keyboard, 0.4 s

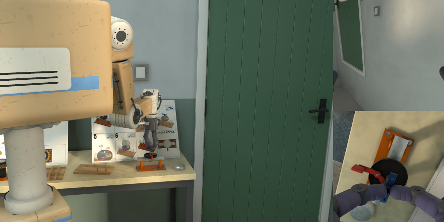R -66 461 1353, 0 100 0, -48 0 88, 3, tips 0 -10 130, 0 9 130. L -785 -64 966, 60 7 80, -80 4 60, 126, tips 0 75 146, 0 -74 147. Base. Camera 553, 0 21 98, 100 -1 0

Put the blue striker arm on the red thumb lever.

R> f11 x3
